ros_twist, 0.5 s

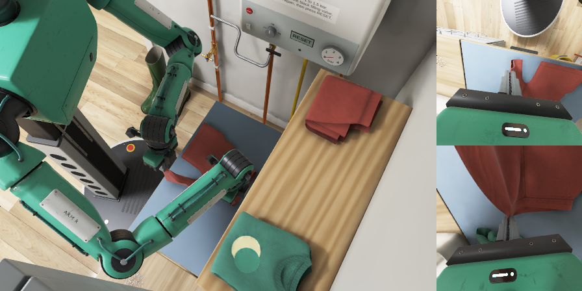R 574 -162 981, -7 -18 -98, 32 93 -20, 3. L 347 -113 1035, -6 -17 -98, 33 93 -18, 2. Base. Camera 671 -475 2142, -14 38 -91, 98 21 -6

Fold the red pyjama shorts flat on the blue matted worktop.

right_twist: {linear: {x: 0.023, y: 0.064, z: 0.015}, angular: {x: -0.25, y: 0.08, z: 0.02}}
right_gripper: {position: 0.000}
left_twist: {linear: {x: 0.040, y: 0.118, z: 0.025}, angular: {x: -0.25, y: 0.09, z: 0.01}}
left_gripper: {position: 0.000}
cmd_vel: {linear: {x: 0.000, y: 0.000}, angular: {z: 0.000}}
